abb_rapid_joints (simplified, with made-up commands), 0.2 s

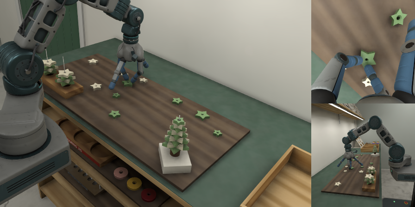R joints -56 63 29 94 0 57 -107, 569 87 39, 0 0 -100, -18 98 0, 12, tips 0 -14 158, 120 0 142, 0 17 158, -120 0 142. Torso joints 564. Base. Camera -202 -710 639, 64 54 -54, 67 -74 6
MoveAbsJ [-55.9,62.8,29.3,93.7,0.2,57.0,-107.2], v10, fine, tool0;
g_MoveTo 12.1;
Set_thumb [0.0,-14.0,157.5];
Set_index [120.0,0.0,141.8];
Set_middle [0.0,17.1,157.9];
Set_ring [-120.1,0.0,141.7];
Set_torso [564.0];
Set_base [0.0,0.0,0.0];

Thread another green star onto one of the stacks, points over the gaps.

MoveAbsJ [-56.8,63.3,26.2,94.7,0.2,59.1,-104.8], v100, fine, tool0;
g_MoveTo 0.0;
Set_thumb [0.0,4.1,146.7];
Set_index [113.1,0.0,146.7];
Set_middle [0.0,-10.0,140.9];
Set_ring [-113.2,0.0,147.0];
